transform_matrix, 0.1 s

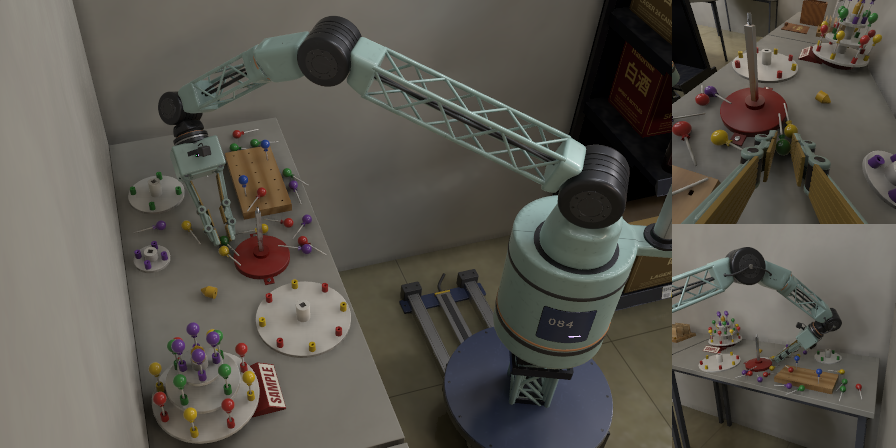R 20 -858 29, 66 39 -64, 52 -86 0, 26. Base. Camera 1372 -430 1397, -72 -7 -69, -11 99 0
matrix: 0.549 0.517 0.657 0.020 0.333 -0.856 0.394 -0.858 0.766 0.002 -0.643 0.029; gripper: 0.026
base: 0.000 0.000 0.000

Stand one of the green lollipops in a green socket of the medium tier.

matrix: 0.551 0.516 0.656 0.020 0.335 -0.856 0.393 -0.857 0.765 0.003 -0.644 0.029; gripper: 0.000
